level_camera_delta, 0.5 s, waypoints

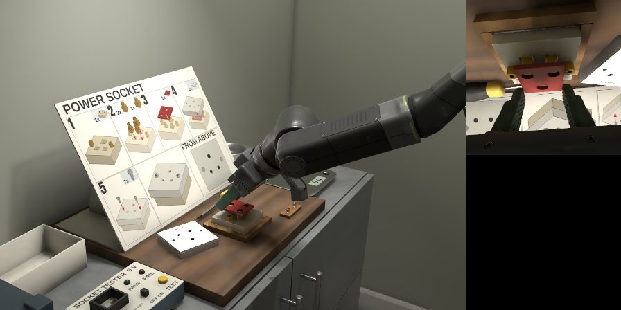R -1 468 961, -54 77 34, -53 1 -85, 45. Camera 550, 0 36 93, 100 -1 0

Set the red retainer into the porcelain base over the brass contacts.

R501502501500499500490
